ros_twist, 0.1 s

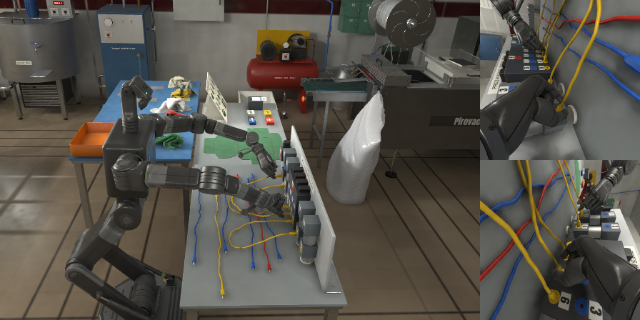R 654 -38 48, 66 0 -75, -1 100 0, 8, tips 15 30 125, 15 63 126, 6 43 73, -10 40 65, -22 39 58. L 657 281 61, 65 -2 -76, 4 100 1, 7, tips 15 -31 124, 16 -62 124, 7 -44 73, -10 -40 65, -21 -39 59. Base. Camera 359 -1601 1181, 6 88 -48, 100 -5 3

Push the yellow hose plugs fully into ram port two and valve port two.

right_twist: {linear: {x: 0.000, y: 0.000, z: 0.000}, angular: {x: 0.00, y: 0.00, z: 0.00}}
right_gripper: {position: 0.007}
right_thumb: {thumb_x: 0.000, thumb_y: 0.000, thumb_z: 0.000}
right_index: {index_x: 0.000, index_y: 0.000, index_z: 0.000}
right_middle: {middle_x: 0.001, middle_y: -0.003, middle_z: 0.011}
right_ring: {ring_x: 0.000, ring_y: 0.000, ring_z: 0.000}
right_little: {little_x: 0.000, little_y: 0.000, little_z: 0.000}
left_twist: {linear: {x: 0.000, y: 0.000, z: 0.000}, angular: {x: 0.00, y: 0.00, z: 0.00}}
left_gripper: {position: 0.003}
left_thumb: {thumb_x: 0.005, thumb_y: -0.068, thumb_z: -0.011}
left_index: {index_x: 0.005, index_y: 0.061, index_z: -0.016}
left_middle: {middle_x: 0.000, middle_y: -0.002, middle_z: -0.014}
left_ring: {ring_x: -0.010, ring_y: -0.002, ring_z: -0.015}
left_little: {little_x: -0.002, little_y: -0.001, little_z: -0.021}
cmd_vel: {linear: {x: 0.000, y: 0.000}, angular: {z: 0.00}}
